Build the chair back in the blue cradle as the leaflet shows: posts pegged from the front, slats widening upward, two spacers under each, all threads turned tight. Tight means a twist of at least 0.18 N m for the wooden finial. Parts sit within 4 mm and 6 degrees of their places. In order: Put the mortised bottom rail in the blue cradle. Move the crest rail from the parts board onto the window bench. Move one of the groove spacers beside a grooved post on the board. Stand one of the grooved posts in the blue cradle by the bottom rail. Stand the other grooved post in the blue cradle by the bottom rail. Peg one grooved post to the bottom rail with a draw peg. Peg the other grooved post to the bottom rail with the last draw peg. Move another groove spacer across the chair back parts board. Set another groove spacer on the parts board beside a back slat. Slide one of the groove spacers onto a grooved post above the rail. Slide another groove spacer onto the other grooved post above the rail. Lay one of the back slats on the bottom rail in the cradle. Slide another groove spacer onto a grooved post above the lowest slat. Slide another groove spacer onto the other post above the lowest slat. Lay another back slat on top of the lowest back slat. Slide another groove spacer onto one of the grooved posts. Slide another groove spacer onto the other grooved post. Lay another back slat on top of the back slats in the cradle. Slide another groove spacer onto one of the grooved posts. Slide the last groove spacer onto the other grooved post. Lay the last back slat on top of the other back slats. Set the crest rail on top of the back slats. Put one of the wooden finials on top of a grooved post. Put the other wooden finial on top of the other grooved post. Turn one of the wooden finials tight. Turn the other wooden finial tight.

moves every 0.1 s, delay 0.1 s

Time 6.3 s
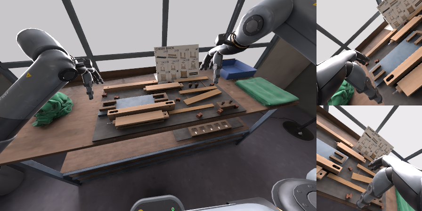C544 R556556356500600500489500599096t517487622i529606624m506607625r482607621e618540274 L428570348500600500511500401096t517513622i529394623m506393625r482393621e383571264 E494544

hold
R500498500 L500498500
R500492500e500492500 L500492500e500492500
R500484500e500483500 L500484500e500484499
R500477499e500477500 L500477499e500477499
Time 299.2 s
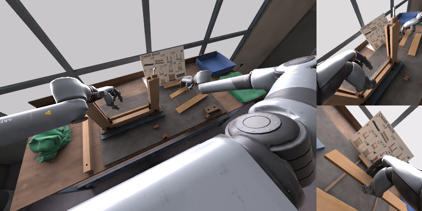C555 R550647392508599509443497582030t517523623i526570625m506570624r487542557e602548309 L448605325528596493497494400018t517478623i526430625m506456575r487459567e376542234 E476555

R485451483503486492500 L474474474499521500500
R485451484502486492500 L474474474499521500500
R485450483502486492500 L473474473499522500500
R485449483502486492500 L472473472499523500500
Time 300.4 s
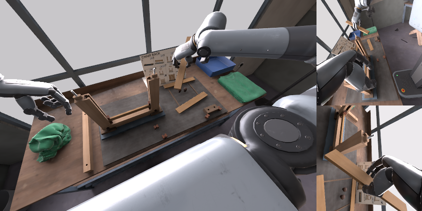C555 R531582371527589537406517529030t517523623i526570625m506570624r487542557e609524291 L418575293513596474424493435018t517478623i526430625m506456575r487459567e378525204 E476555

R479451483503480491500
R477453482503479490500
R476457482503478490500
R475461483503477490500e486490517
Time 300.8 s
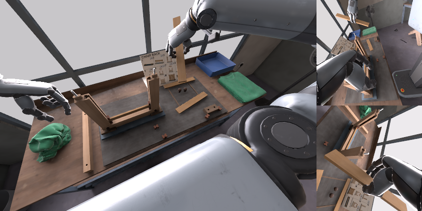C555 R523562364527583549404529502030t517523623i526570625m506570624r487542557e606522294 L418574293514595474424493435018t517478623i526430625m506456575r487459567e378525205 E476555

R475466483503477490500
R474471484504477490500
R474479485503477490500
R473483486504477490500
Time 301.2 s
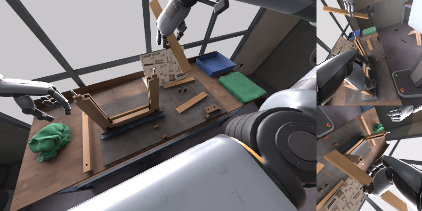C555 R512548357520576562414544473030t517523623i526570625m506570624r487542557e600517301 L418574293514595473424493435018t517478623i526430625m506456575r487459567e378525205 E476555

R473490487504478490500
R472496488504478490500
R471501488504477490500
R471508489504477491500
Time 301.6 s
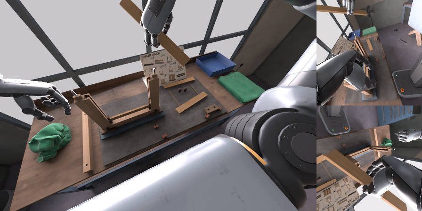C555 R500543352508570571436558450030t517523623i526570625m506570624r487542557e592514309 L418574293513595473424493435018t517478623i526430625m506456575r487459567e378525205 E476555

R470514491504478491500e477495516
R469520492504478491500t503520495r500501500e474497517
R468525492504478490500e472499518
R468532493504478490500e471503518
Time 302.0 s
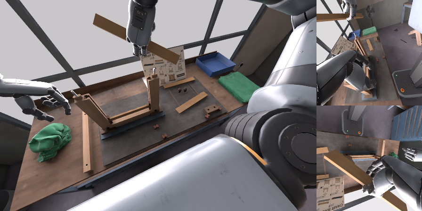C555 R487548348493566575464568436030t517523623i526570625m506570624r487542557e581512316 L418574293513595473424493435018t517478623i526430625m506456575r487459567e378525205 E476555

R467536495503478491500e470506518
R468540496503479492500e468510518
R469542496503481492500e468511517
R471543497503482492500e468513515
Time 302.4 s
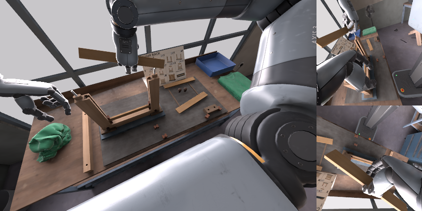C555 R472563345478564573496574433030t517523623i526570625m506570624r486543557e568515324 L418574293514595473424493435018t517478623i526430625m506456575r487459567e378525205 E476555

R474541498503484493500e470513512
R480533499503488495500
R486523499502491497500
R493511499
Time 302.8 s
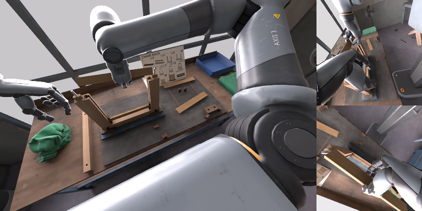C555 R461580344468565569519576438030t517523623i526570625m506570624r486543557e555520329 L418574293514595473424493435018t517478623i526430625m506456575r487459567e378525205 E476555

R499503499500499500500
hold
hold
R501502501499498501500
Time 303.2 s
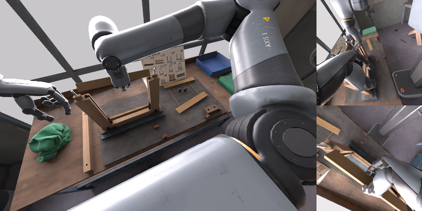C555 R459583344466565569522576439030t517523623i526570625m506570624r486543557e553521330 L418574293514595473424493435018t517478623i526430625m506456575r487459567e378525205 E476555

R501506502497497501500
R501510502
R501512502
R503509502
